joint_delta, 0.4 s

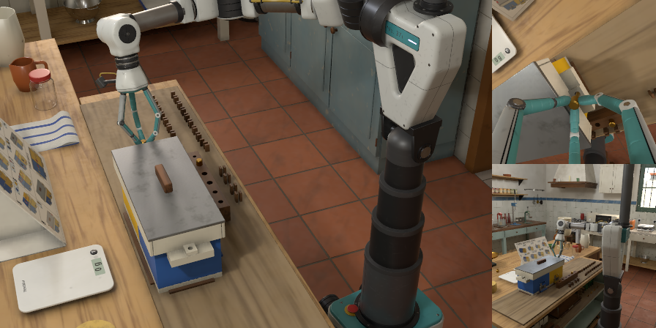R joints 70 63 -68 72 -85 88 -14, 572 -381 183, 1 26 -96, -93 -35 -11, 11, tips 0 -12 198, 11 8 198, -9 7 199. Torso joints 423. Base. Camera 1084 1137 1212, -39 -72 -57, -87 48 -2

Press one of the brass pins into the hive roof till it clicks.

R491497498496499490496529t500529487i461477477m537478478 B500500500
